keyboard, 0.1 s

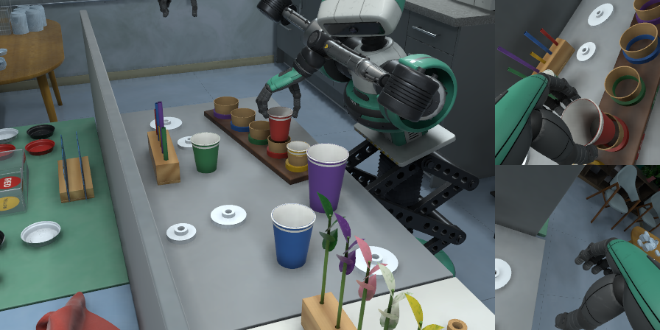R -212 383 1702, 0 100 0, -100 0 3, 76, tips 15 1 125, 21 92 126, 4 92 125, -12 92 122, -27 93 108. L 87 572 1354, -1 100 -1, 98 0 -19, 63, tips 15 -7 124, 21 -84 125, 4 -85 125, -12 -79 122, -27 -81 109. Base. Camera 1495, 0 48 88, 100 0 0

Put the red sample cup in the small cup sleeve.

L> f10 x15
